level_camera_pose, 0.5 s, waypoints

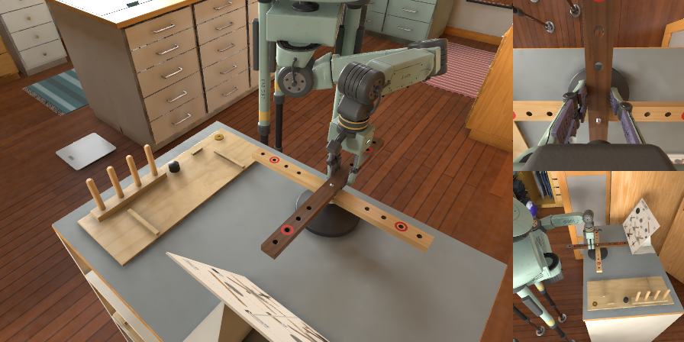R 198 587 630, -1 100 0, 76 0 -66, 35. Base. Camera 685, -2 67 74, 100 2 0
R549647407499600500576500434035 B500500500

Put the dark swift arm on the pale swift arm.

R549648407499600500576500434027
